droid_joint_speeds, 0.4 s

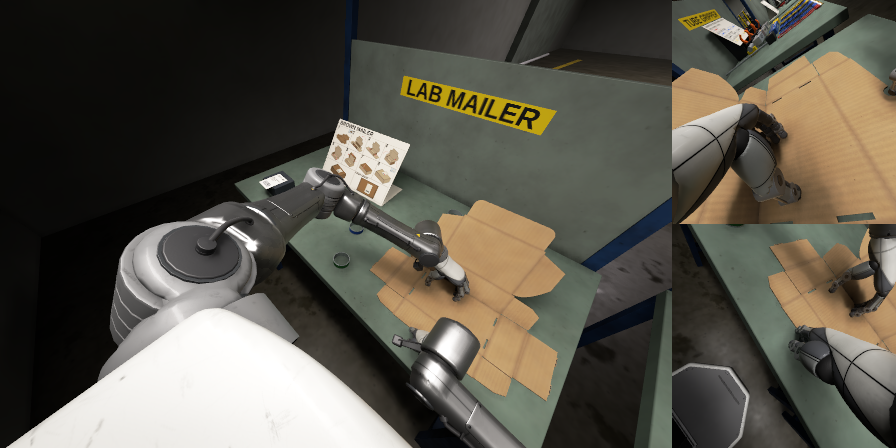R joints 28 21 -73 124 24 -104 69, 342 10 893, -41 -15 -90, 84 31 -44, 36, tips 30 105 101, 29 155 105, 8 158 118, -19 156 105. L joints 59 38 -85 89 78 -31 -16, 623 49 868, 1 0 -100, -25 97 -1, 74, tips 11 -6 134, 25 -97 135, 6 -96 135, -12 -97 131. Torso joints 866. Base. Camera 104 55 1567, 51 48 -71, 69 -73 0

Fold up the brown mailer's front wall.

[-0.08, 0.11, -0.20, 0.09, -0.46, 0.22, 0.05, 0.62, 0.000, 0.000, 0.000, 0.000, 0.000, 0.000, -0.006, 0.001, -0.001, 0.000, 0.000, 0.000, 0.00, 0.00, 0.00, 0.01, -0.01, 0.00, 0.01, 0.26, 0.000, 0.000, 0.000, 0.000, -0.001, 0.003, 0.000, -0.003, 0.003, 0.000, 0.000, 0.000, -0.001, 0.000, 0.000, 0.000]
